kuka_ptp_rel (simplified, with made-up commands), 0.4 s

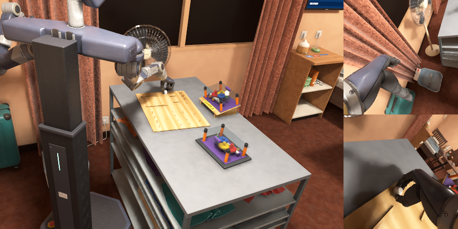R joints -14 56 40 32 -50 -48 29, 716 -218 26, 0 0 -100, 89 -46 0, 19, tips 14 28 124, 24 63 126, 6 61 125, -9 40 61, -21 40 55. L joints 93 67 -43 100 75 -100 -10, 367 496 325, 0 0 -100, -100 0 0, 96, tips 15 12 123, 21 -106 124, 4 -106 125, -13 -107 122, -28 -104 102. Torso joints 662. Base. Camera -1013 -669 924, 84 19 -52, 28 -96 10

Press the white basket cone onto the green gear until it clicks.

R: PTP_REL {A1 -3.41, A2 -2.36, A3 2.57, A4 12.62, A5 3.89, A6 -6.42, A7 -6.65}
R: GRIP(4.0)
R: SET_thumb({thumb_x 0.0, thumb_y 2.1, thumb_z -1.0})
R: SET_index({index_x -0.4, index_y -1.4, index_z -0.4})
R: SET_ring({ring_x 0.2, ring_y 0.9, ring_z -2.6})
R: SET_little({little_x -0.6, little_y 1.1, little_z -2.6})
L: PTP_REL {A1 0.06, A2 -0.02, A3 0.03, A4 0.05, A5 0.04, A6 -0.03, A7 -0.01}
